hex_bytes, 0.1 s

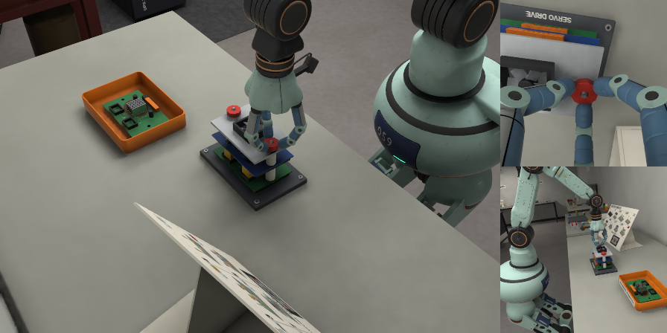R 35 614 688, -1 100 0, 25 0 -97, 22, tips 0 -18 146, 17 10 146, -16 10 146. Base. Camera 732, 0 70 71, 100 0 0

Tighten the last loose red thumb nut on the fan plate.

80080080080A7FDA6FF3A800800800800800800800800800800800800
